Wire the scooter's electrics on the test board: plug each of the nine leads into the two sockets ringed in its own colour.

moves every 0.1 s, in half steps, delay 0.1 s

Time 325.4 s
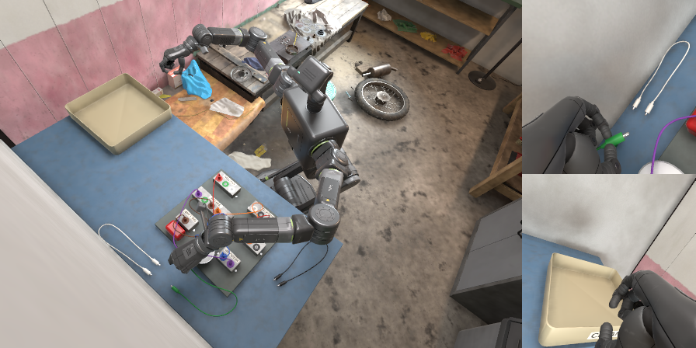C557 R430728516473591467413462467011t517528606i518566608m506543574r490540566l479539559e525719583 L470741316495600497589505545001t518465606i519443608m506455564r490457557l478459552e573697332

L519486597465504487500t501493497i501508496e489452526
L518492601465506487500t501492496i501509495e478452533
L519494598467506486500
L519496598465504487500t501490496i501510495e460472536
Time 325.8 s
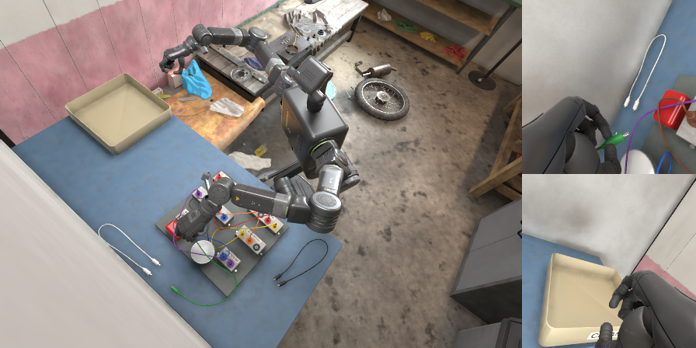C557 R430728516473591467413462467011t517528606i518566608m506543574r490540566l479539559e525719583 L473738336504596471591508540001t518466606i519444608m506455563r490457556l478458551e571686337

L519496598465504487500r500500499e450476543
L518498601465504487500e445470555
L519498598467504486500e442464568
L520500596467504486500e440468577
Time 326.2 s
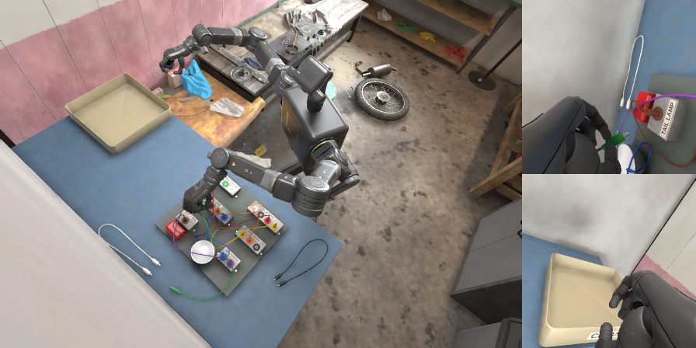C557 R430728516473590467413462467011t517528606i518566608m506543574r490540566l479539559e525719583 L476737354511586450593509535001t518466607i518444609m506455563r490457556l478458551e561680346

L517512584465504487500e439478579
L515528569468504488500e438492577
L510542543472504489500
L506550521476504490500
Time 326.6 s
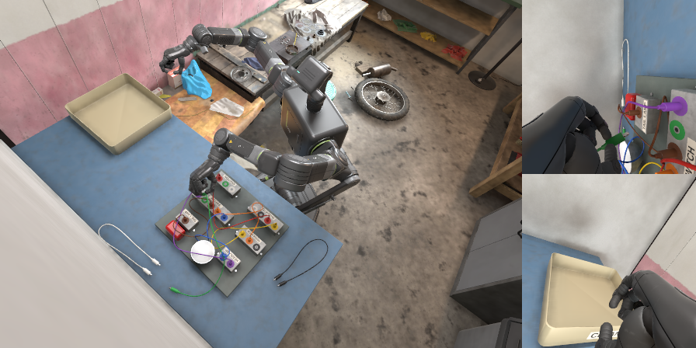C557 R430728517473590467413462467011t517528606i518566608m506543574r490540566l479539559e525719583 L480740373517568429595508530001t518466607i518444609m506455563r490457556l478458551e548675362

L504546507484502494500t501491495i502508495
L502532501491500496500t501494497i501505497e475526509
L502514499t501495497
hold
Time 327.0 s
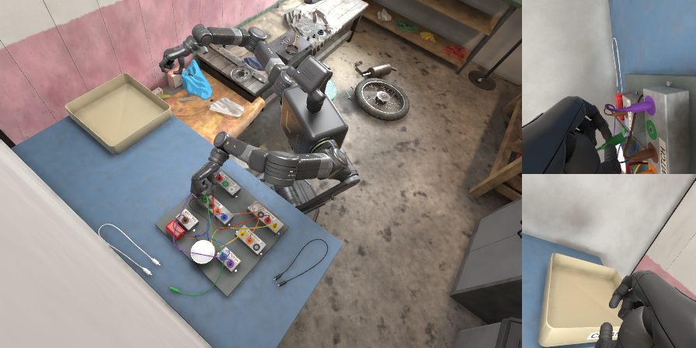C557 R430728516473591467413462467011t517528606i518566608m506543574r490540566l479539559e525719583 L480748374519559422596507528001t518466607i519444609m506455563r490457556l478458551e541680368

L502498499r500500501l501500501
Lm500500501
hold
hold
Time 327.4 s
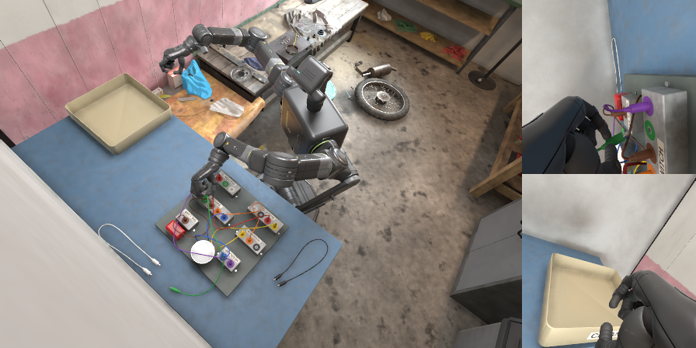C557 R430728516473590467413462467011t517528606i518566608m506543574r490540566l479539559e525719583 L480749374519559422596507528001t518466607i518444609m506455563r490457557l478458551e540680368

L503498497
hold
L503498497
hold
hold
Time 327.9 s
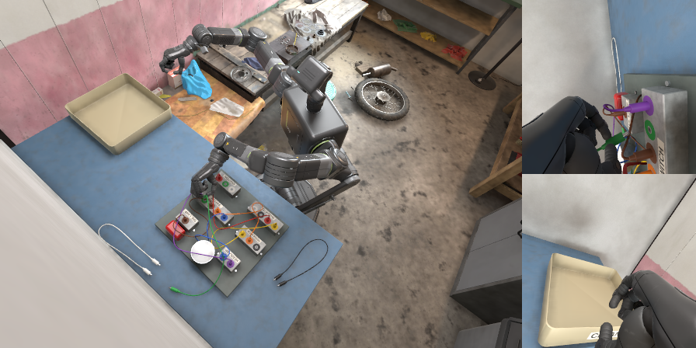C557 R430728516473590467413462467011t517528606i518566608m506543574r490540566l479539559e525719583 L480749374519559422596507528001t518466607i518444609m506455564r490457557l478458551e540680368

L505512496
L507524496
L507528496
L503520497e490524493
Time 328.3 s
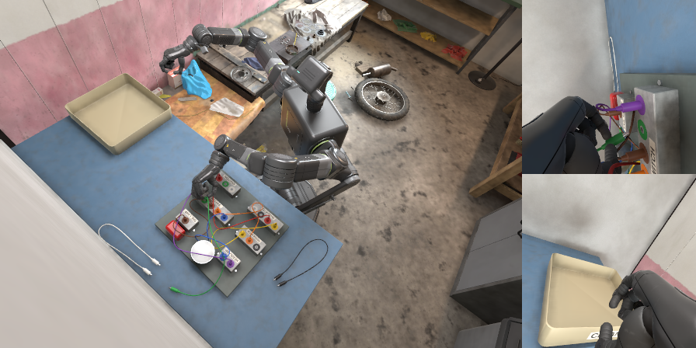C557 R430728516473590467413462467011t517528606i518566608m506543574r490540566l479539559e525719583 L480752374519559422596506528001t518466606i518444608m506455564r490457557l478458551e539682367

L502516499e491524490
L504512499e492526488
L503508497e495516495
L501506498
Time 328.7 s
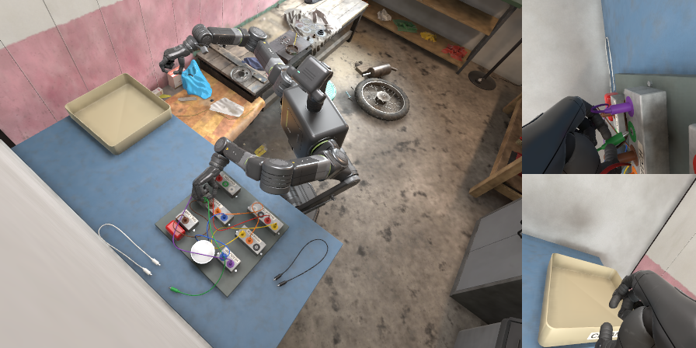C557 R430728516473590467413462467011t517528606i518566608m506543574r490540566l479539559e525719583 L481756373519559422596507528001t518466606i518444608m506455564r490457557l478458551e538687365

L502502501
L503502503t500495498i501506497
L501500504t500494497i501507496
L500500506t500493497i501508496m500500499r500500499
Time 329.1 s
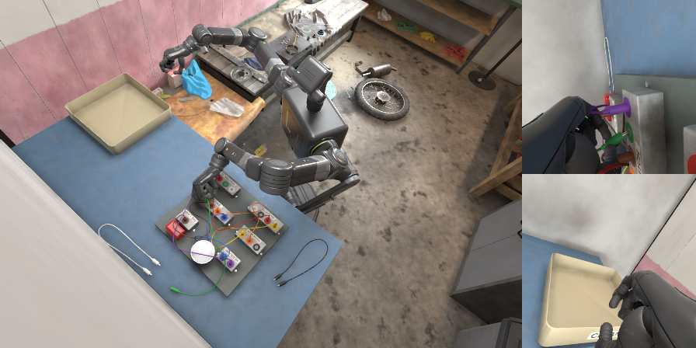C557 R430728516473590467413462467011t517528606i518566608m506543574r490540566l479539559e525719583 L481756374519559422596507528001t518466606i518444608m506455564r490457557l478458551e538687365

L500500508t501492496i502509495
L501500512t501491496i502510495l500500499
L500500515t501490495i502510494
L500500515
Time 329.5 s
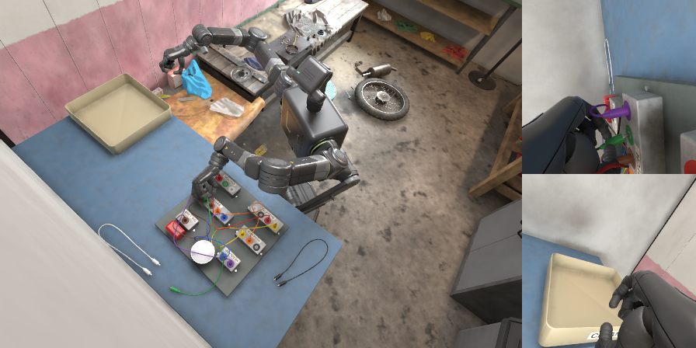C557 R430728516473590467413462467011t517528606i518566608m506543574r490540566l479539559e525719583 L480756376519559422596507528001t517466606i519444609m506455563r490457556l478458551e537688366

Li502511494
L504500499
hold
hold
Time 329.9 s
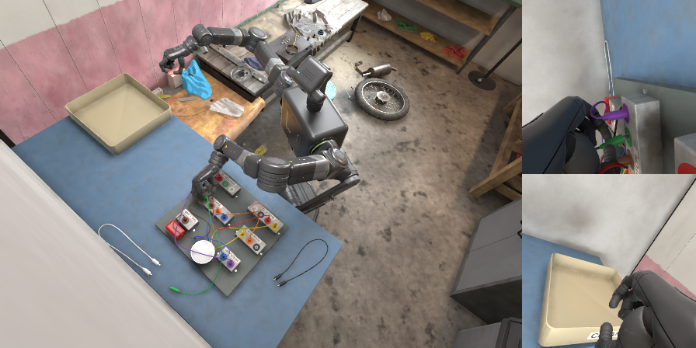C557 R430728516473590467413462467011t517528606i518566608m506543574r490540566l479539559e525719583 L480756377519559422596507528001t517466606i518444609m506455563r490457556l478458551e536688367

hold
hold
hold
L502488499498502501500
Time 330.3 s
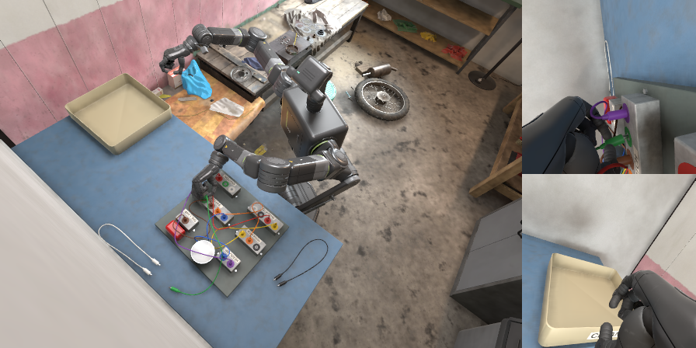C557 R430728516473590467413462467011t517528606i518566608m506543574r490540566l479539559e525719583 L480756377519559422596507528001t517466606i518444609m506455563r490457556l478458551e536688367

L503476497
L505472495t501491496i502510494
L504476493t501494497i501507496
Lt501494498i501506497
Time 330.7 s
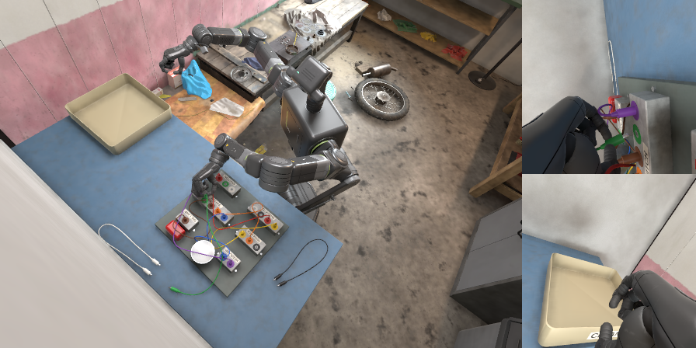C557 R430728516473590467413462467011t517528606i518566608m506543574r490540566l479539559e525719583 L480753376518559421596507527001t517466606i518445609m506455563r490457556l478458551e537686367

L501494498l500500501
Lm500500501
Li501506496
hold
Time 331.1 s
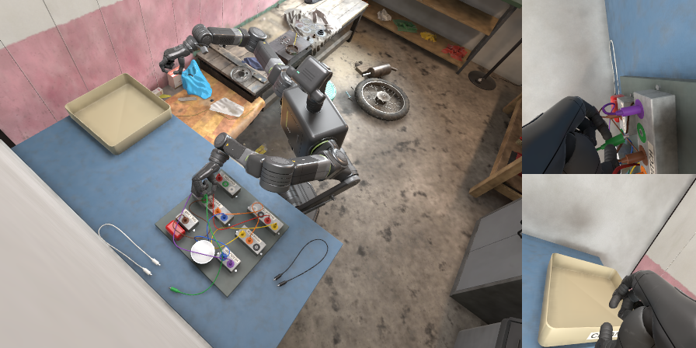C557 R430728516473590467413462467011t517528606i518566608m506543574r490540566l479539559e525719583 L480751376518559421596507527001t517466607i518444609m506455563r490457556l478458551e538685366

hold
hold
hold
L504502484
L503506474
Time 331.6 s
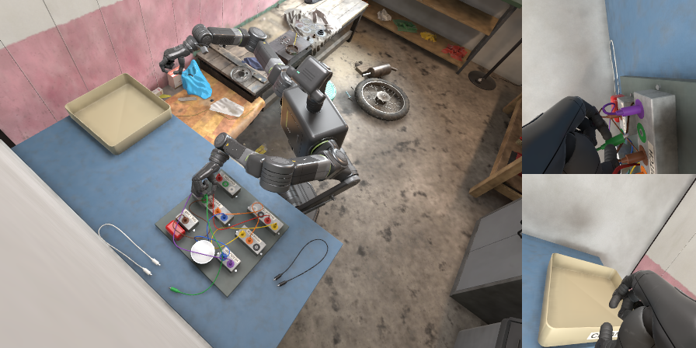C557 R430728516473590467413462467011t517528606i518566608m506543574r490540566l479539559e525719583 L480751376518558421596507527001t517466607i518444609m506455563r490457556l478458551e538685366

L504514478
L504516491
L502516499
L502512499t501494497i502507496l501500500e494502508
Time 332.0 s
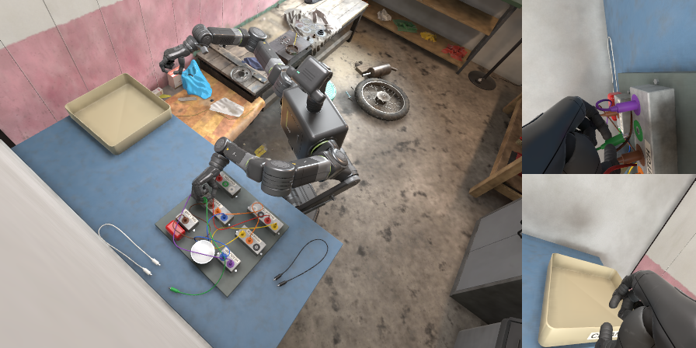C557 R430728516473590467413462467011t517528606i518566608m506543574r490540566l479539559e525719583 L480754372518559421596507527001t517465607i518444609m506455563r490457556l478458551e539687364

L503510497t502493496i502508495
L504506499t502492496i502509495m500500499
L502506499t502491496i501510494
L501502502t501494498i500507496
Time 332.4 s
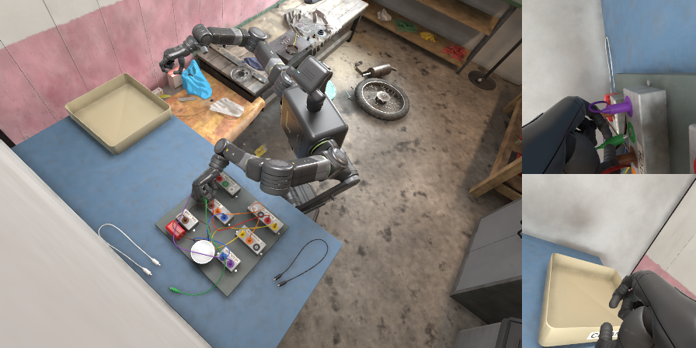C557 R430728516473590467413462467011t517528606i518566608m506543574r490540566l479539559e525719583 L480756373518558421596507527001t517465606i519444609m506455563r490457556l478458551e538687365

L502500506t501493497i501508495
L500498508t502492496i502509494
L499498511t502491496i502510494
L499498513t502490495i502511493
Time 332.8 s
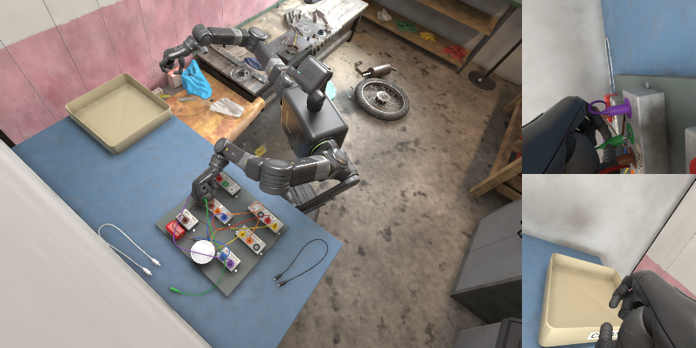C557 R430728516473590467413462467011t517528606i518566608m506543574r490540566l479539559e525719583 L480756374518558421596507528001t516465607i518444609m506455563r490457556l478458551e537687365

L500498516t502489495
L499498517
hold
L502500499t502491495i502510494
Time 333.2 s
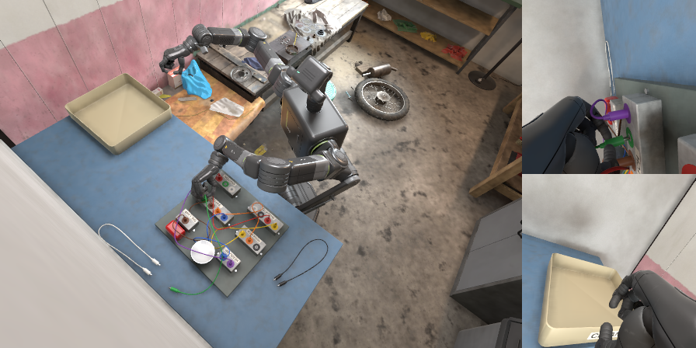C557 R430728516473590467413462467011t517528606i518566608m506543574r490540566l479539559e525719583 L479756377518559421596507527001t516465607i518444609m506455563r490457556l478458551e536688367

Lt502494497i502507496l500500499
L503498497i501506496
Lt501495498l501500500
Lt501494497i501507496l501500500
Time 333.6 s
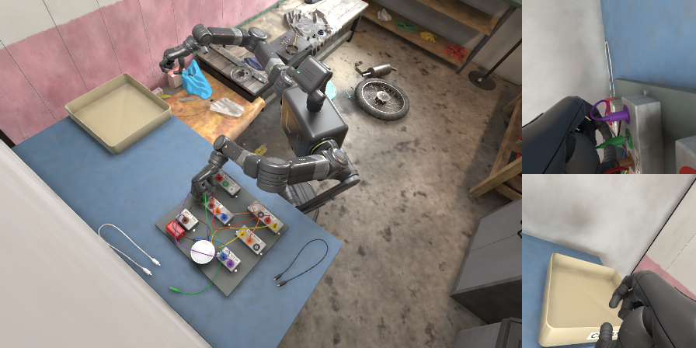C557 R430728516473590467413462467011t517528606i518566608m506543574r490540566l479539559e525719583 L479756377518559421596507527001t517466607i519444609m506455563r490457556l478458551e536688367

Li501506497
Lt501493497i501507496m500500501r500500501l500500501
L503500497t501489494i502511493m500500502l500501501
L503502497t502485492i503514490m500500501
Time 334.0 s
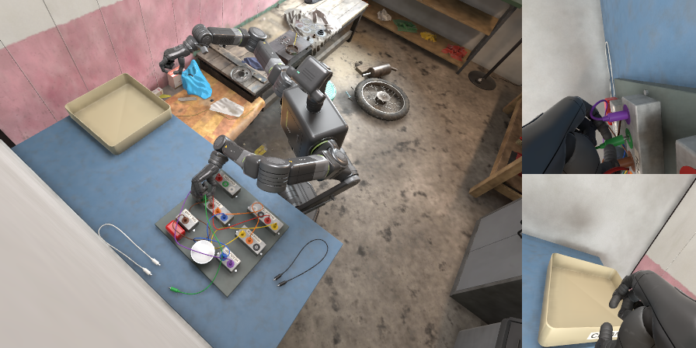C557 R430728516473590467413462467011t517528606i518566608m506543574r490540566l479539559e525719583 L479756377518559421596507527001t517466607i518444609m506455563r490457556l478458551e536688367

L502506499
L502510501t503482490i504517488m500500499r500500499l500499500
L501516504t503480488i504520486l500499499
L501520504t505478486i505522483
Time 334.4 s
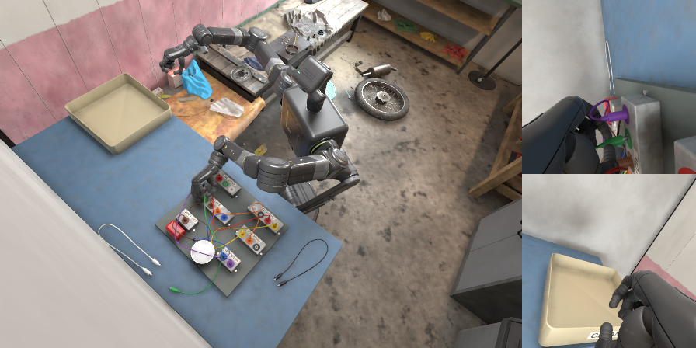C557 R430728516473590467413462467011t517528606i518566608m506543574r490540566l479539559e525719583 L479757377518558421596508528000t516465606i519444609m506455564r490457557l478459552e536688367

L501522502t506476484i506524481
L502524501t507474481i506526478r500499500
L502524501t507472480i507526477
L502524501
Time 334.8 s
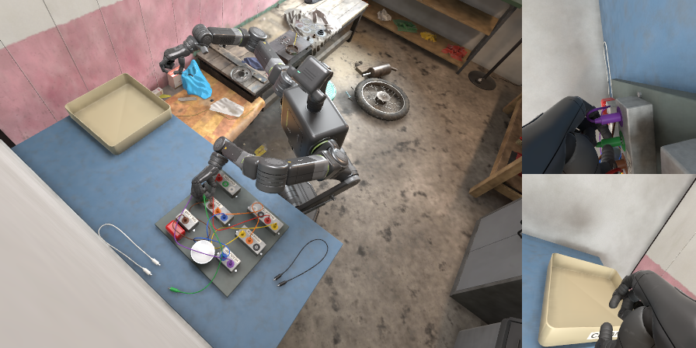C557 R430728516473590467413462467011t517528606i518566608m506543574r490540566l479539559e525719582 L479759377518559421596508528000t514465606i518444609m506455563r490457556l478458551e534690368

L502522499i507527477
L502520499
L502512499
L502504499
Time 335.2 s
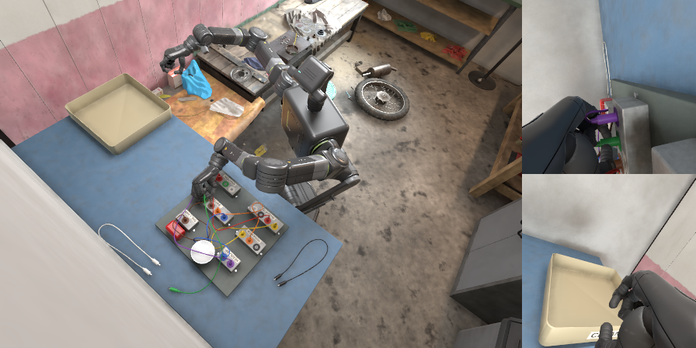C557 R430728517473590467413462467011t517528606i518566608m506543574r490540566l479539559e525719583 L479760377518558421596509528000t513464605i518443609m506455563r490457556l478458551e534691368

L502496499
L502488499e502490506
Le502490506
hold
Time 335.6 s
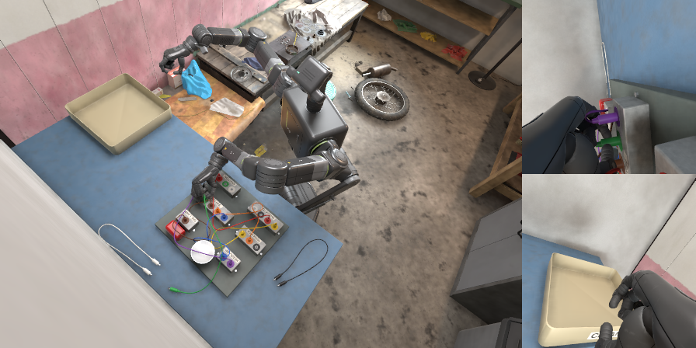C557 R430728516473591467413462467011t517528606i518566608m506543574r490540566l479539559e525719583 L479760377518559421596507528000t514464606i518443609m506455563r490457556l478458551e535690367

hold
hold
L502498499
hold
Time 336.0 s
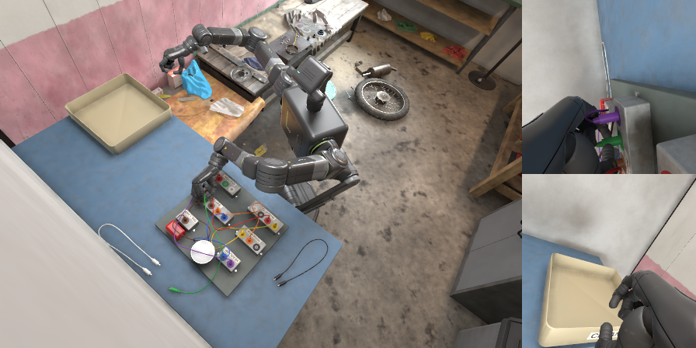C557 R430728516473590467413462467011t517528606i518566608m506543574r490540566l479539559e525719583 L479759377518558421596507527000t515464607i518443609m506455563r490457556l478458551e535690368

hold
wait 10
Lt507474481i507526478l500500501
Lt505484490i504515488m500501504r500502503l500500502
Lt503499498i500499496m500502508r500504505l501503505
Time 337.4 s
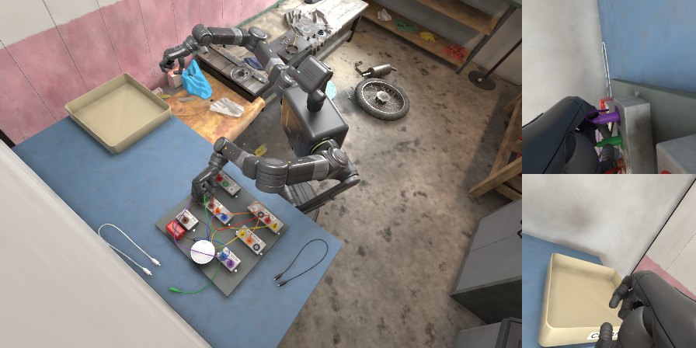C557 R430728516473590467413462467011t517528606i518566608m506543574r490540566l479539559e525719583 L479759377518558421596507527000t515464607i518443609m506455563r490457556l478458551e535690368

Lt502507501i499492498m500501507r500503508l501503507
L502498499t503509502i499491499
Lt502509502i499491500m500500502r500500504
Lt501504500i500496501m500500502r500500502l501500502
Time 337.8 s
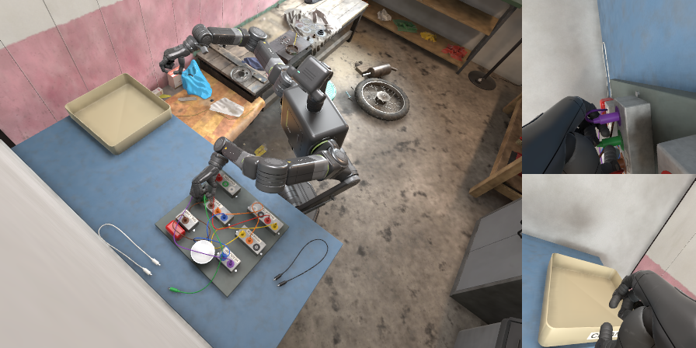C557 R430728516473590467413462467011t517528606i518566608m506543574r490540566l479539559e525719583 L479759377518559421596507527003t517467606i518439607m506457570r490460563l478461557e535690368

Lt500500499i500500501m500500504r500500502
hold
Li500502500
hold
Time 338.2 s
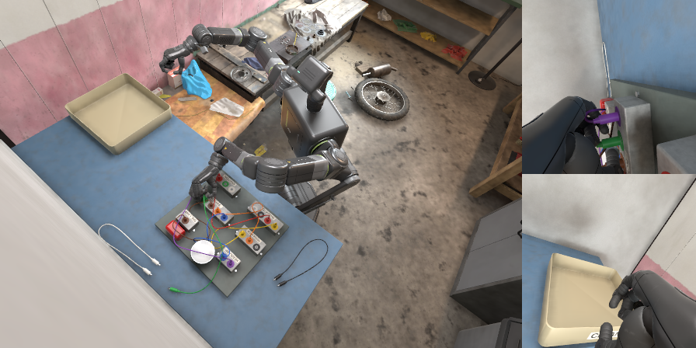C557 R430728516473590467413462467011t517528606i518566608m506543574r490540566l479539559e525719583 L479759377518559421596507527011t518472607i518434608m506457574r490460566l479461559e535690368

hold
L501488504
L499468511503498503500
L499446517508492508500
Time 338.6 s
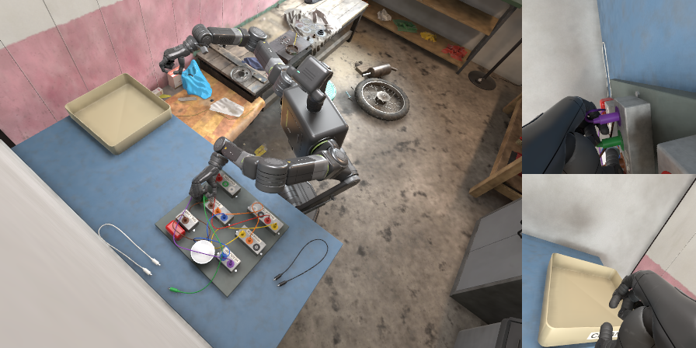C557 R430728516473590467413462467011t517528606i518566608m506543574r490540566l479539559e525719583 L479759377518558421596507527011t518472607i518435608m506457574r490460566l479461560e535689368

L499426517514486515500
L498416509520482519500e523466494
L498420492523482523500e531466483
L496434470523480523500
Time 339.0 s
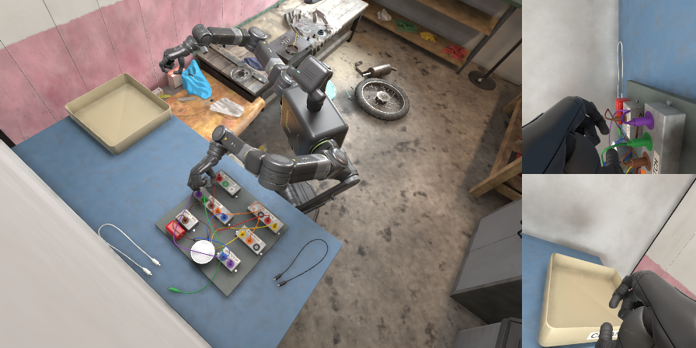C557 R430728516473590467413462467011t517528606i518566608m506543574r490540566l479539559e525719583 L478745381519567429592513537011t518472607i518435608m506457574r490460566l479461560e538684367

L493456446523480523500
L488476428522482521500
L485488417522482521500
L485494411523480523500e536516449
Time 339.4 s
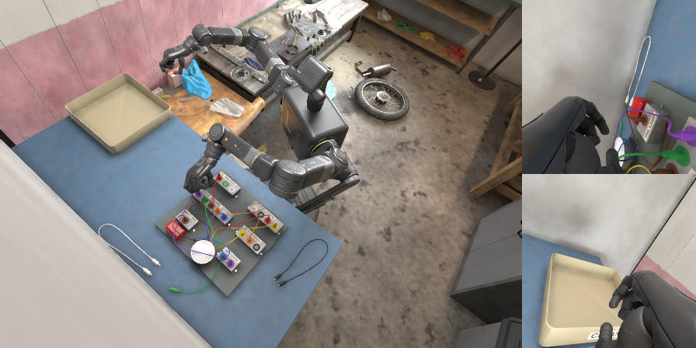C557 R430728516473590467413462467011t517528606i518566608m506543574r490540566l479539559e525719583 L477736374516580442584520550011t518472607i518435608m506457574r490460566l479461560e546682358

L485496409523480523500e536518451
L485496409521482523500e535522453
L487498410521482523500e532524458
L487500410522480521500e529526463
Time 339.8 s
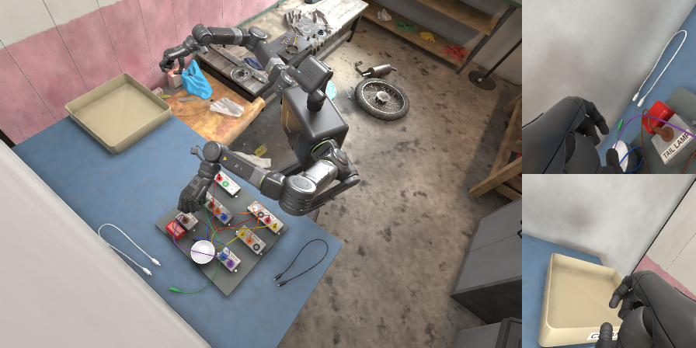C557 R430728516473590467413462467011t517528606i518566608m506543574r490540566l479539559e525718583 L472735353508591460571523567011t518472607i518435608m506457574r490460566l479461560e554686348

L485500409523480523500e528528465
L485506409523480523500e524530468
L488514412521482523500e522526473
L489522416521482523500e516528477
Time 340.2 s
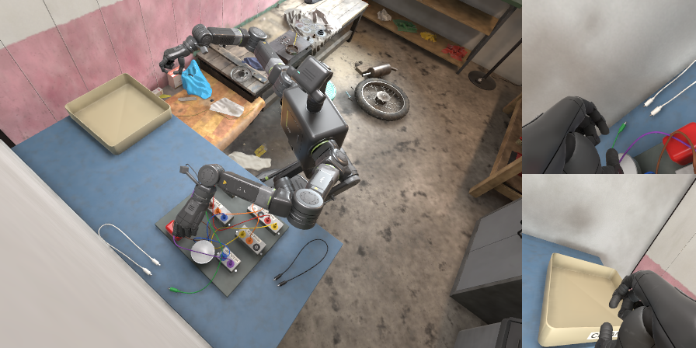C557 R430728516473590467413462467011t517528606i518566608m506543574r490540566l479539559e525719583 L469737335498597476556521580011t518472607i518435608m506457574r490460566l479461560e560692340

L490536420521480523500
L489544424523480523500
L489548424523482523500
L490548426521482523500
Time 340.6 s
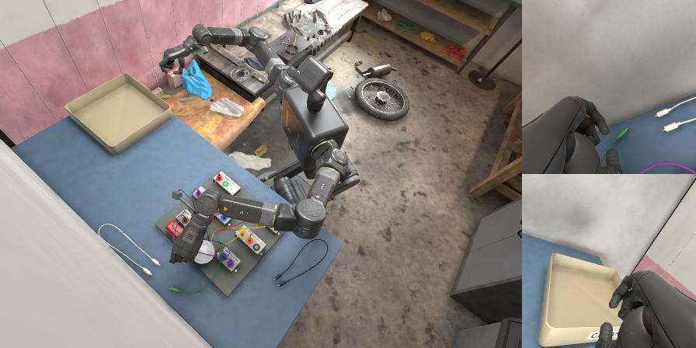C557 R430728516473590467413462467011t517528606i518566608m506543574r490540566l479539559e525719583 L465744318484598491541515590011t518472607i518435608m506457574r490460566l479461560e563699335

L493550429521480523500
L493552438520482521500
L496550455517484518500
L499542473514488513500
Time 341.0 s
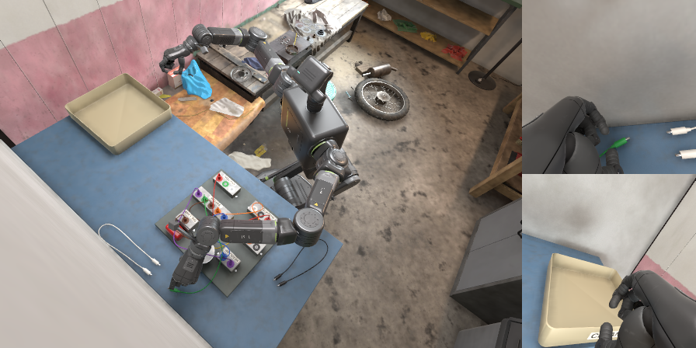C557 R430728516473590467413462467011t517528606i518566608m506543574r490540566l479539559e525719583 L463755304469595503527506596011t518472607i518435608m506457574r490460566l479461560e564708332

L500532485509492510500e499514498
L502520493504496507500
L503510497
hold
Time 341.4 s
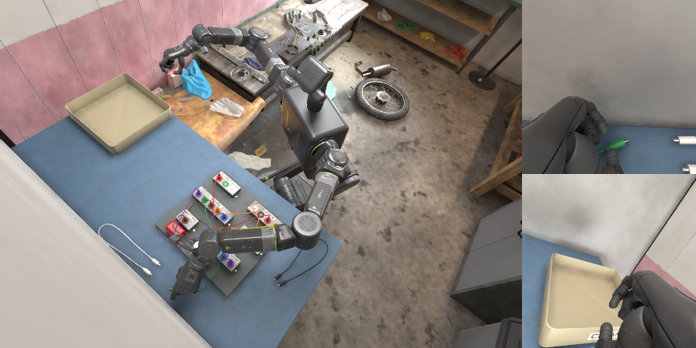C557 R430728516473590467413462467011t517528606i518566608m506543574r490540566l479539559e525719583 L462762300461592507520501598011t518472607i518435608m506457574r490460566l479461560e565712332

hold
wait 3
L502496501
hold
L502496501
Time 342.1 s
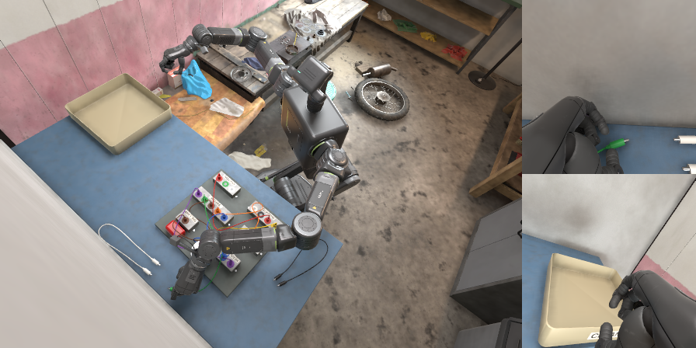C557 R430728516473590467413462467011t517528606i518566608m506543574r490540566l479539559e525719583 L462763300461592507520501598011t518472607i518435608m506457574r490460566l479461560e565712331

hold
hold
L498508492502502499500
L493520483502506499500
L491526482499506498500
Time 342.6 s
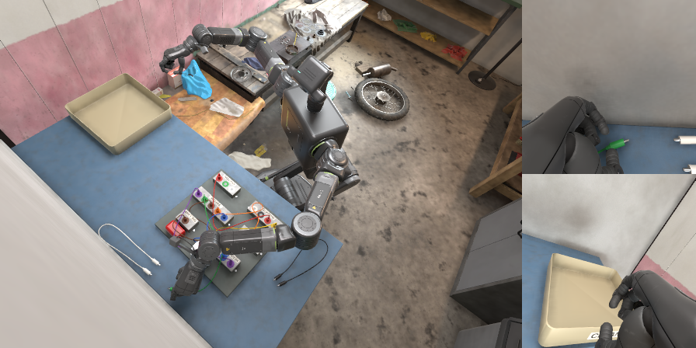C557 R430728516473590467413462467011t517528606i518566608m506543574r490540566l479539559e525719583 L461764299462592508521500598011t518472607i518435608m506457574r490460566l479461560e564712332

L491526484499506498500
L493528491
L501534496
L501530498
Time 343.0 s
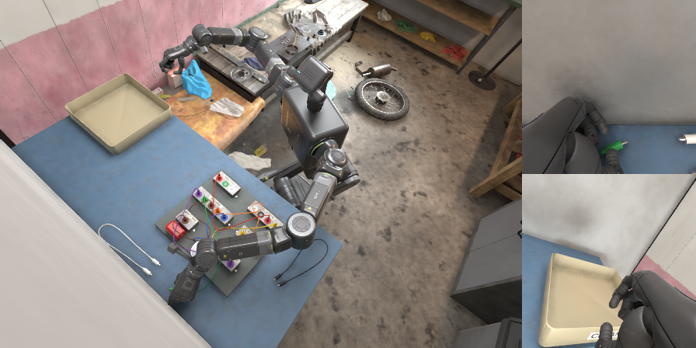C557 R430728516473590467413462467011t517528606i518566608m506543574r490540566l479539559e525719583 L460770297463592510525500597010t518472607i518436608m506457574r490460566l479461560e561716333

L504522499i500499500
L502512501
L502508501
L503504503
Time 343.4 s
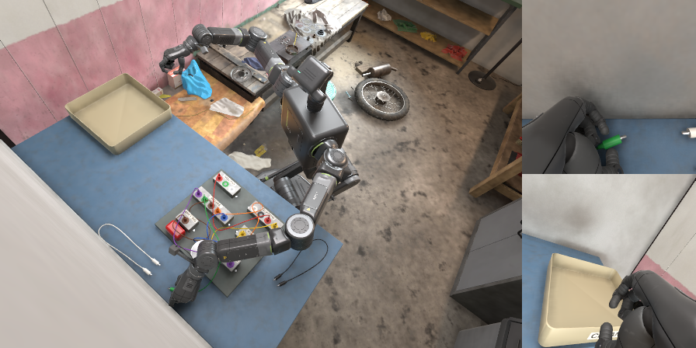C557 R430728516473590467413462467011t517528606i518566608m506543574r490540566l479539559e525719583 L460775297463592509525500597011t518472607i518435608m506457574r490460566l479461560e561718333

L504504505
L503506503
L502504501
hold
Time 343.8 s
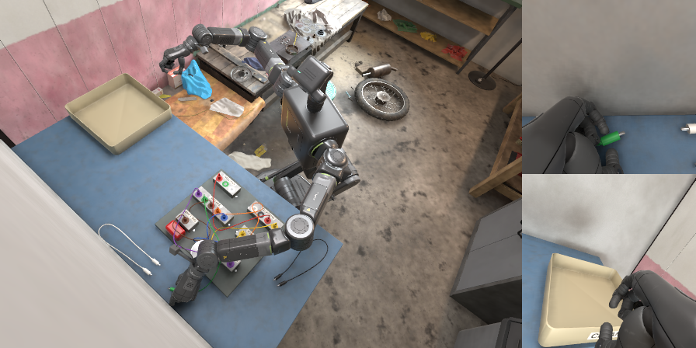C557 R430728516473590467413462467011t517528606i518566608m506543574r490540566l479539559e525719583 L460776297463592510525500597011t518472607i518435608m506457574r490460566l479461560e561719333

L502498499
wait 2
L502500501
L502502501
L502502499
hold
L502502499
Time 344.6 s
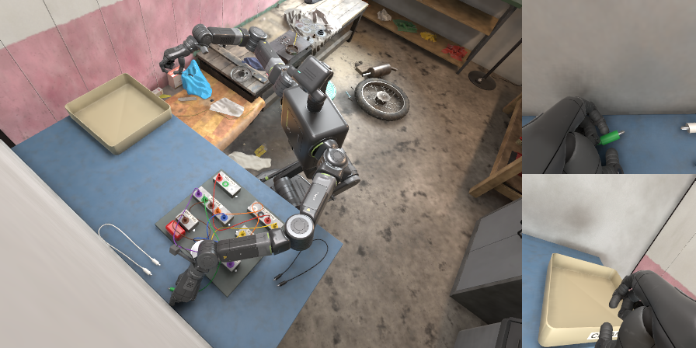C557 R430728516473590467413462467011t517528606i518566608m506543574r490540566l479539559e525719583 L460777297463592510525500597011t518471606i518435608m506457574r490460566l479461560e561719333

Lt499500500
Lt500497500i500503500
L502500499t500495500i501505500
L502496499
Li500505500
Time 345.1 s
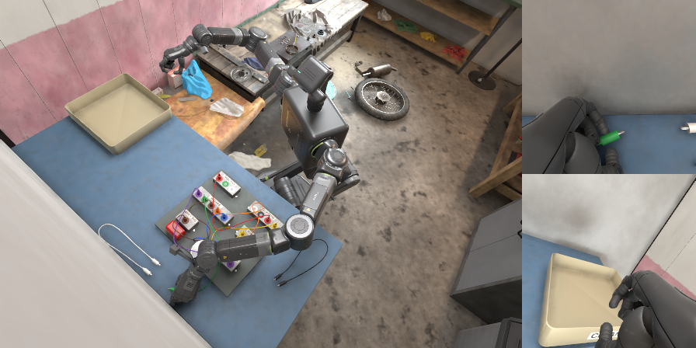C557 R430728516473590467413462467011t517528606i518566608m506543574r490540566l479539559e525719583 L460777297463592510525500597008t518470606i518437608m506457574r490460566l479461560e561719333

Li500505500
Lt500499500i500505500
Lt500498500i500501500
L502492499t500499499i500502499m500500499r500500499
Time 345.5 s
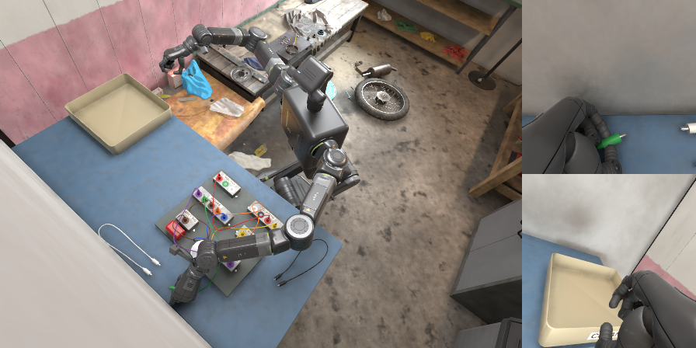C557 R430728516473591467413462467011t517528606i518566608m506543574r490540566l479539559e525719583 L460776297463592510525500597002t518467607i518442608m506457574r490460566l479461560e561719333

L502484499t500496497i501504497m500500497r500500497l500500498
L502472501498502501500t501494496i502507495e502482499
L503460503497504497500m500500497r500500497l501500497
L505442509492508492500t501493497i501508497m500500497r500500497
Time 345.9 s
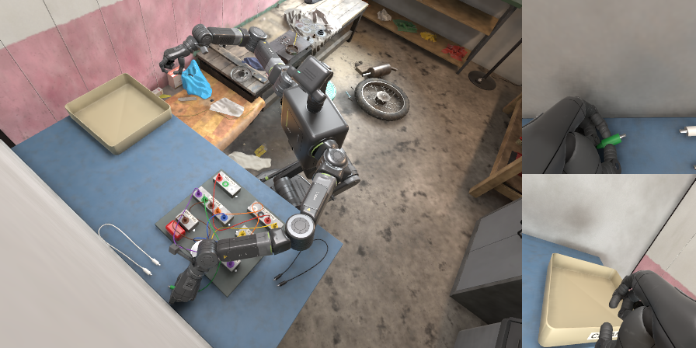C557 R430728516473591467413462467011t517528606i518566608m506543574r490540566l479539559e525719583 L460774297463592509525500597001t518465605i519443607m506457572r490460564l479461558e562718333

L508428521484514486500m500500497r500500497l501499497
L516420541478518481500m500500497r500500497
L524424558478518479500m500500497r500500497l500500498
L531432572478518479500m500500497r500500497l500500498e515450502
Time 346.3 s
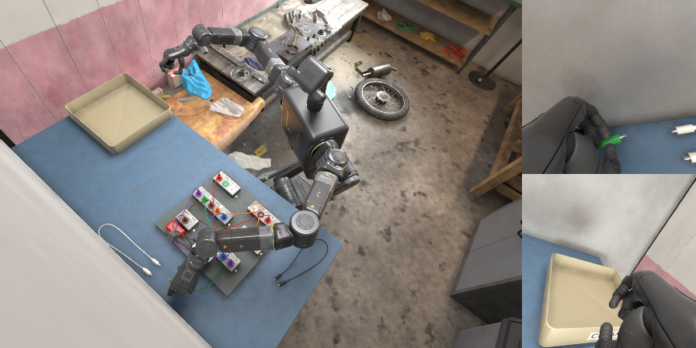C557 R430728516473590467413462467011t517528606i518566608m506543574r490540566l479539559e525719583 L462760302472596502534507594000t518465606i519444608m507457569r490460561l479460555e563710333

L533440582476520480500e514448504
L534446586475520478500m500500497r500499498l500499498
L535452588477520477500
L535456590477520477500
